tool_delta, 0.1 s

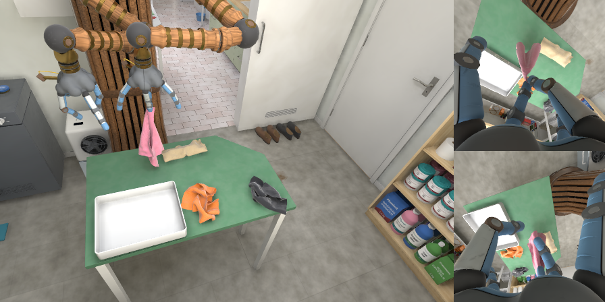R -485 645 806, 0 100 0, 67 0 74, 36, tips 0 -28 179, 142 0 161, 0 28 179, -146 0 157. L -255 636 864, 0 100 0, -17 0 99, 0, tips 0 8 181, 115 0 177, -1 -6 182, -115 0 177. Base. Camera 1860, 7 70 71, 100 -9 0

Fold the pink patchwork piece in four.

R500500500500500500501t500500500i503500496m500500500r500500500 Lt500479487i500500500m501529483r500500500
